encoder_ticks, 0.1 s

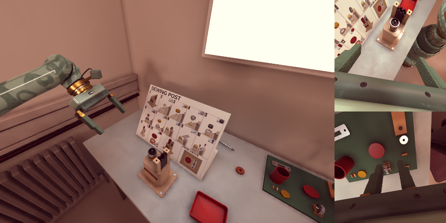R joints 116 97 -114 102 -124 100 -168, 359 -556 111, 0 0 -100, -60 -80 0, 30. L joints 95 52 -75 86 159 -108 -36, 505 209 261, -19 -62 -76, -96 29 0, 110. Torso joints 292. Base. Camera 172 3 543, 81 3 -59, 3 -100 0
3369,3149,747,3208,632,3184,134,30,3128,2637,1198,3026,3862,824,1642,110,292,0,0,2048

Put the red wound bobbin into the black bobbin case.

3398,3153,720,3187,630,3186,100,30,3128,2637,1198,3025,3862,824,1643,110,292,0,0,2048
